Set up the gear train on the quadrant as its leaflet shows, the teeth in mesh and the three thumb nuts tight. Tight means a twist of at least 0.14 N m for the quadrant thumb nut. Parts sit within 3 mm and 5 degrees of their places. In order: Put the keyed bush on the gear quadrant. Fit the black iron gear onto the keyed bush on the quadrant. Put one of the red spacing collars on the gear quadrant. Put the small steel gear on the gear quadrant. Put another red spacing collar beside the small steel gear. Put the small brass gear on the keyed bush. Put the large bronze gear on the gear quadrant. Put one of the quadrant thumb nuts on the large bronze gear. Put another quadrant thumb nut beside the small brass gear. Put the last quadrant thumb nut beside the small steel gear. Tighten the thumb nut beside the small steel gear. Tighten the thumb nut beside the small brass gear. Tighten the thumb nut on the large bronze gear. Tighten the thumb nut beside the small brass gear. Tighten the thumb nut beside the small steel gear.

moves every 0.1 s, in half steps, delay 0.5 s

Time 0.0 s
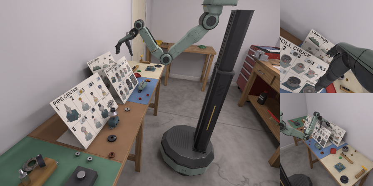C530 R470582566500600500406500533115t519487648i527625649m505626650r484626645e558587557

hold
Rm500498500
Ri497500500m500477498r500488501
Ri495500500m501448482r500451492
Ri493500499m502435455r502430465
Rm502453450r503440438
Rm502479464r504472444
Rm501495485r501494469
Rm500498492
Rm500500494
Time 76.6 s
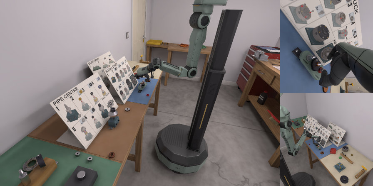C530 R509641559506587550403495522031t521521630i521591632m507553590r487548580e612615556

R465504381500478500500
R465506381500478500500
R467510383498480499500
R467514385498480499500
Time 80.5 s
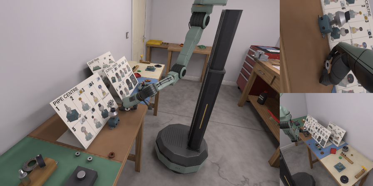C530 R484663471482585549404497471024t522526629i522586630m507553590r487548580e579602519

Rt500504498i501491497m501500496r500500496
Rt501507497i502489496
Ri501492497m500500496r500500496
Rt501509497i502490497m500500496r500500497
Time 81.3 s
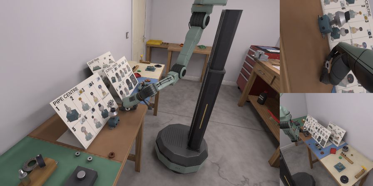C530 R484663471482585549404497471019t522529629i523581631m508553586r487549576e579602519

R499496502m500500497r500501497
R499482502m500501498r500501498
R502462507
R506438521500502500500
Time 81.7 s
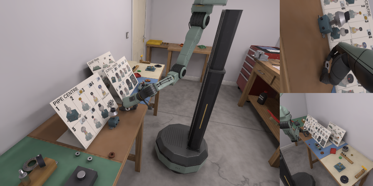C530 R484663471482585549404497471018t522530629i523581631m508553580r487549572e579601519

R511424540500506500500t500504498i501494498m500500499r500501499
R519428565500508500500t500505498i501493497
R524438584501510498500t500506498i501492497
R528452598503512500500t500507497i501491496
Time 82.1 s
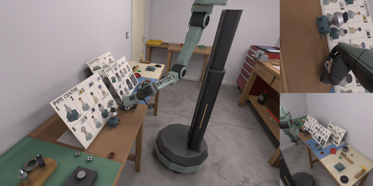C530 R484660472482585549404497471019t522530629i523581631m508553577r487550569e579602519

R532462603503514500500t501508497i502490496
R532472609501516498500
R533478612501516498500t500509497r500501499
R531486613503514500500
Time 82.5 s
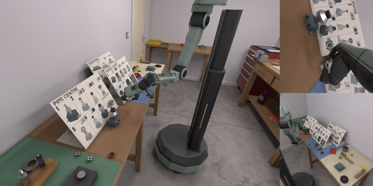C530 R487645483484585549403496475019t522530629i523581631m508554576r487551568e583606525

R531492613503514500500
R533498615503516500500
R534502613503516500500
R532510609503514500500
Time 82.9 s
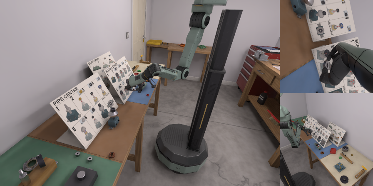C530 R495636509490586550401496486019t523530629i523581631m508554576r487551568e594612540

R529518601503512500500
R522528580503510500500
R515532554503508500500
R507528523
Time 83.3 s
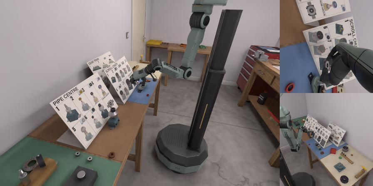C530 R502635531494586551400496495019t522530629i523581631m508554576r487552567e602614549

R502522504
R500512500
R500506500
R500502500
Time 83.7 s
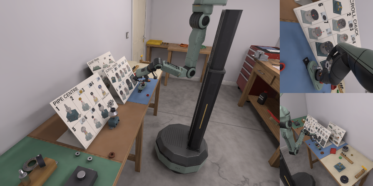C530 R508641552499585552400497504019t522530629i523581631m508554576r487552567e614615557

hold
hold
hold
hold
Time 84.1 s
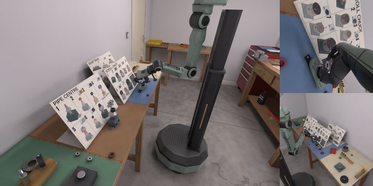C530 R508644553500585553400497505019t522530629i523581631m508554576r487552567e615615558

R500500500500504500500
R498504496500512500500
R498506493500514500500
R498508496500510500500
R500508497
R500508500
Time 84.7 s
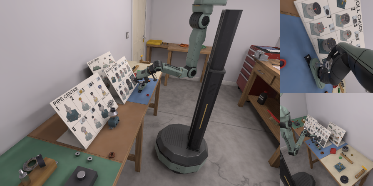C530 R508644553500585553400497506019t522530629i523581631m508554576r487552567e615615558

R500508500
R500508500
R500508500
R500506500
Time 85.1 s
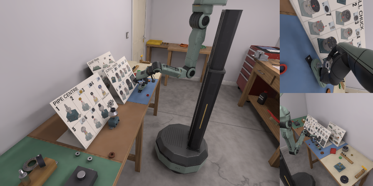C530 R508646551504585553401497513019t522530629i523581631m508554576r487552567e612615557

R502504501
R502504501
R500506500
R500508500
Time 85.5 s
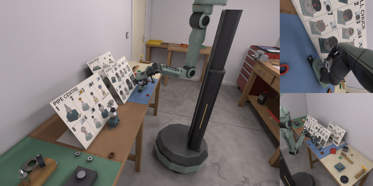C530 R508648551504585553401497513019t522530629i523581631m508554576r487552567e613615557

R500510500
R500510500
R500508500t502509496
R500508500
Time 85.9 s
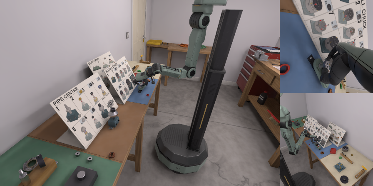C530 R508649552504585553401497513019t522530629i523581631m508554576r487552567e613615557

R500510500
R500510500
R500510500
R500506500
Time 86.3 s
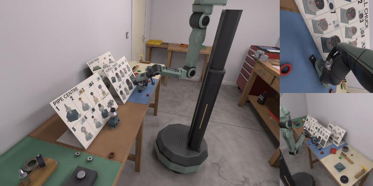C530 R508651552504585553401497513019t522530629i523581631m508554576r487552567e613615557

R500504500
hold
hold
Rt500506498i501493498
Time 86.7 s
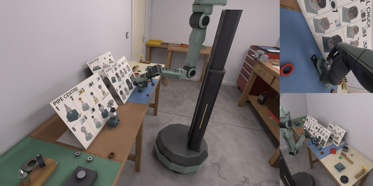C530 R508654552504585553401497513019t523530629i523581631m508554576r487552567e614615557

Rt500502499i500498499
Rt500499500i500501500
R500500500
Rt500498500i500501500
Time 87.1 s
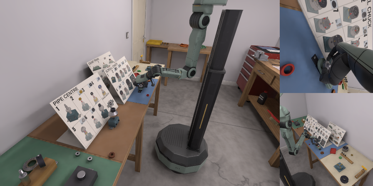C530 R508654552504585553401497513019t523530629i523581631m508554576r487552567e614615557

Ri500501500
Rt500496500i499504500
Rt499494501i499507500m500499504r500498504
Rt499495500i499507499m500500507r500498506
Rm500500507r500499506
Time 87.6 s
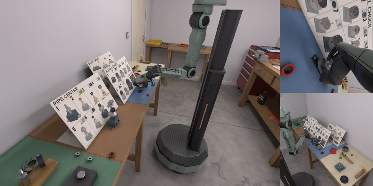C530 R508654552504585553401497513021t523528629i523582631m508554576r487552567e614615557

Ri500501499m500500507r500499507
Rm500499506r500499506
Rm500499505r500498505
Rm500500503
Rm500501504
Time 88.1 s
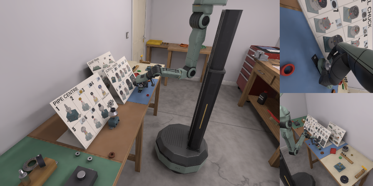C530 R508654552504585553401497513029t522523630i522589631m508553580r487550571e614615557

Rr500500501
R499498502
R500488503m499501504
R503472500500498500500
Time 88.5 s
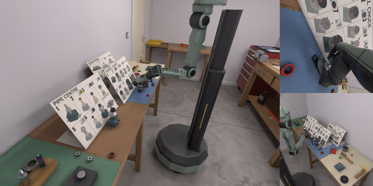C530 R508654551504585553401496513030t522522629i522590630m508552588r487548579e614615557

R510452485500492500500m500499500
R521442468497484500500m500499498
R538462443497472500500
R551490425497462500500
R553514422494458501500
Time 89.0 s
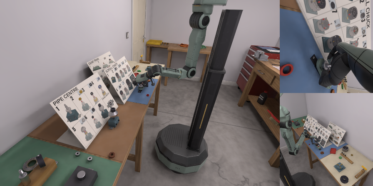C530 R508652552504585553401496513030t522522629i522590630m508553591r487548580e613615557

R548530428493462499500
R535544448496474499500
R520552470498484499500
R509542486498492499500
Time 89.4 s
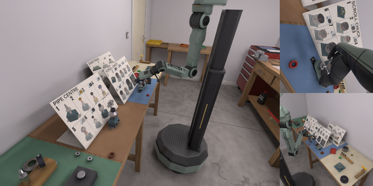C530 R515642540492586551400496492030t522522629i522590630m507552590r487548580e620615561

R504528495
R501514498
R500506500
hold
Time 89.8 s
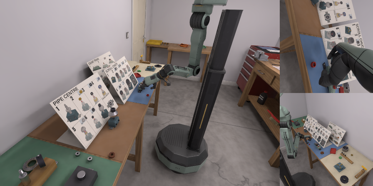C530 R523651528482587547404495471030t522522629i522590630m507552590r487548580e627614568

hold
hold
hold
hold
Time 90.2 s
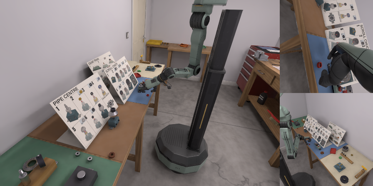C530 R523655527482587546405495471030t522522629i522590630m507552590r487548580e627614568

R498508499t500502499i500498500
R498516499t500505499i500495500
R500524500500498500500t500504500
R500526500t500504500i500496500
R500524500t500501500i500499500m500500499r500500499
R500518500t500499500i500499500r499500500
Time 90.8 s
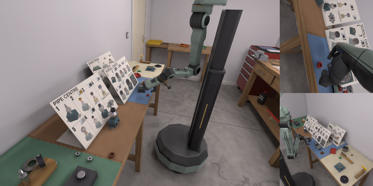C530 R523656527482587546405495471029t522523629i522590630m507552590r487548580e627614568

R500512500t500499500r499500500
R500506500t501503499i501496499m500500499r500500499
Rt500501500i500500501m500500501r501500500
R500502500t500501500i500499500
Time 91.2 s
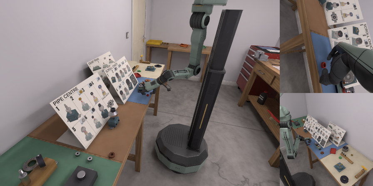C530 R523661527481587546405496470022t522528628i522584630m507552590r487548580e628614569

Ri500502501
R500500500i500501500
Rt500501500i500498500
Rt500504500i500495500
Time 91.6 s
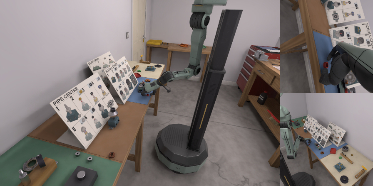C530 R523663527481587546405496470020t522529628i523582630m507552589r486548579e628614569

Rt500505500
Ri501495500
Ri501495500
Rt500502500i501495500
Rt500502500i500495500
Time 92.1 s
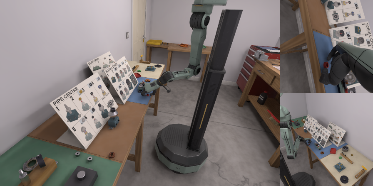C530 R523663527481587546405495470020t522528628i523583630m507552590r487548579e628614569

Rt500503500i500495500
Rt500500501i500499500
Rt500501499i500498498m500500499r500500499
Rt501504498i501495497m500500496r500500497
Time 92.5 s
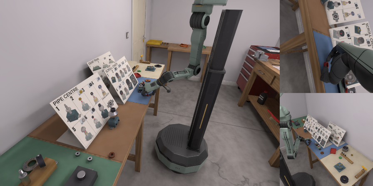C530 R523663527481587546405495470012t522533628i524577631m508552590r487548579e628614569

Rt501507497i501493497r500500496
Rm500500496
Rt500507498i501492497m500500496r500500497
Rr500500497
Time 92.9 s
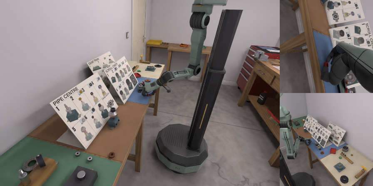C530 R523663527481587546405495470009t522534629i524574631m508552590r487548579e628614569

Rt500504498i501494497m500500496r500500497
Rt500502499i501496499m501500496r500500497
R500498500i501496498r500501497
R500486500m500501497
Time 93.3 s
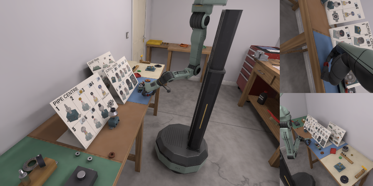C530 R523663527481587546405495470008t523536628i524573631m508552585r487548575e628614569

R499468502r499502499
R495442509500502500500
R488420521500506500500t500503498r500501499
R474412541500512500500i501495498
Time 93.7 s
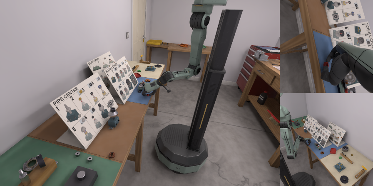C530 R523663527481587546405496470008t522536629i524573631m508552580r487549571e628614569

R461422561500520500500t500504498m500500499r500501498
R452446577500524500500t500505498i501494497
R447472584503526500500i501493497m500501498
R455500571503522500500t500506497i501492496
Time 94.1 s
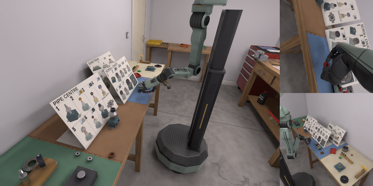C530 R522653529482587546404495471008t523536629i524573631m508553578r486550570e628614568

R467522553502516501500r500500499
R483528530502510501500
R495526509
R500518500
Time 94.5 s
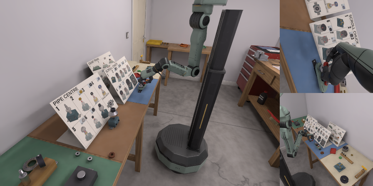C530 R514639543489588547401495485008t523536629i524573631m508553577r486551568e623615562

Rt500503499i501495498
R500502500t500502499i501496498m500500501r500500501
R500502500m500499502r500500502
Rr500499502
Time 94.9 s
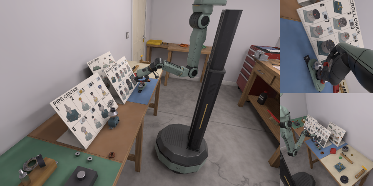C530 R508643553494587548400496496009t523536629i524573631m508554576r486551567e619615559

hold
hold
R498502499503500500500t500503499
R497506497
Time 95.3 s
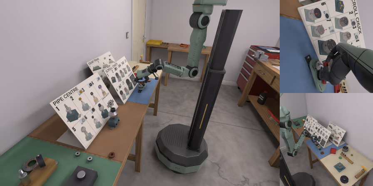C530 R508644553494587548400495496009t523536629i524573631m508554576r486551568e619615559

R500508497503500500500t500503498i501495498r500501499
R500510500m500500499
R500510500
R500510500m500501499r500500499
R500510500t500504498m500501499
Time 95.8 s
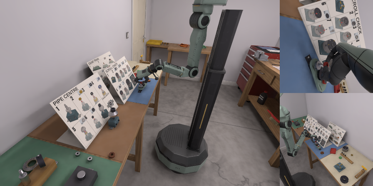C530 R508645553494587550400495496008t523536629i524573631m508553578r486551569e619615559

R500510500
R500508500
R500506500i501494497
R500504500
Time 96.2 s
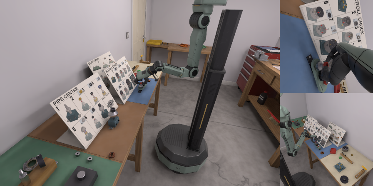C530 R508647552494586550400496496008t523536629i524573631m508553577r486551568e619615559

R500504500i500494497
R500506500
R500508500
R500510500t500505498i501493497
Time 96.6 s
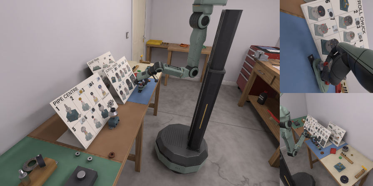C530 R508649552494586550400496496009t523536628i524573631m508554576r486551568e620615559

R500508500t500502499i501495498
R500506500m500499501r500500501
R500506500
Rm500499502r500500502
